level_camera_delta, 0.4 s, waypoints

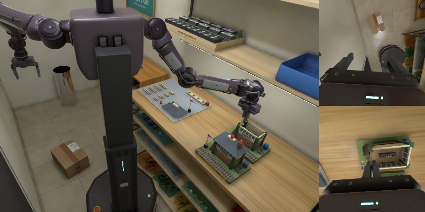R 534 789 985, 1 100 0, 59 0 -81, 4. L -773 698 1208, 0 100 0, 95 0 31, 110. Base. Camera 941, 3 59 81, 100 -5 0

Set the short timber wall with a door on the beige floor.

R500505500500500500496 L500500500500500500500 B500500500
